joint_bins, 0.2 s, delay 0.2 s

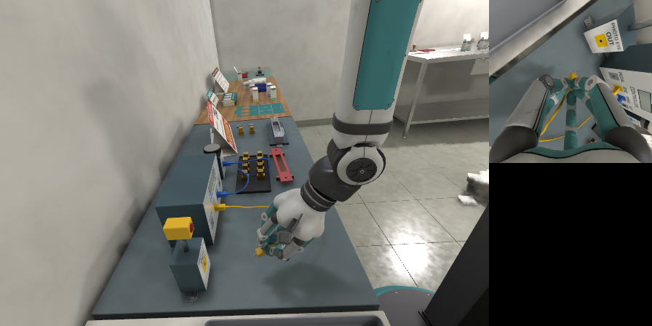R joints 8 56 122 6 -32 81, 558 -80 100, 53 -13 -83, -11 -99 9, 10, tips 0 -12 146, 10 -4 145, 7 10 146, -7 13 146, -12 -6 146. Torso joints 883. Camera 612 240 503, -5 -85 -52, -99 12 -10

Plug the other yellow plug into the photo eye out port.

130 140 120 119 109 158 0 128 128 128 128 128 128 128 128 128 128 128 128 128 128 128 128
